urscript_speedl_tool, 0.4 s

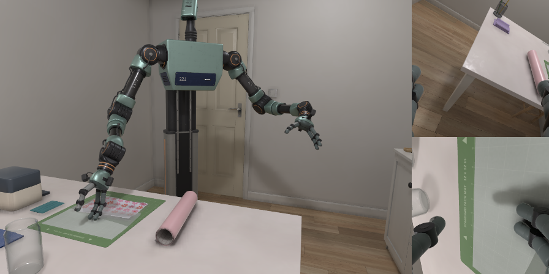R -406 411 864, -22 75 -62, 16 66 74, 79, tips 0 -49 146, 12 48 147, -12 47 147. L 428 200 1162, -32 47 -82, -91 -40 12, 126, tips 0 75 145, 12 -74 147, -12 -74 147. Camera 458, 0 17 99, 100 -1 0

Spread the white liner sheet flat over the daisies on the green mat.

speedl(in_tool([-0.001, -0.009, -0.046, 0.00, 0.00, 0.00]), a=5) # right
rq_move(82) # right
set_thumb([0.000, 0.000, 0.000]) # right
set_index([0.000, 0.000, -0.003]) # right
set_middle([0.000, 0.002, -0.002]) # right
speedl(in_tool([0.000, 0.000, 0.001, 0.00, 0.00, 0.00]), a=5) # left
rq_move(0) # left
set_thumb([0.000, 0.000, 0.000]) # left
set_index([0.000, 0.000, 0.000]) # left
set_middle([0.000, 0.000, 0.000]) # left
